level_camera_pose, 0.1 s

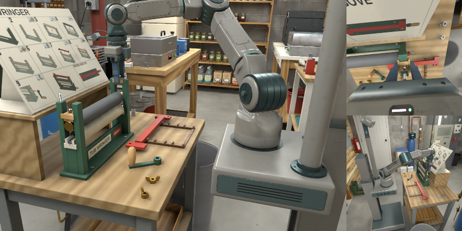R -194 233 1041, 1 100 3, 27 -3 96, 31. Base. Camera 461, 1 34 94, 100 -2 0
R452558510501600503527497596031 B500500500

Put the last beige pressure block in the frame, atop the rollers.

R452563511502600508527492596027
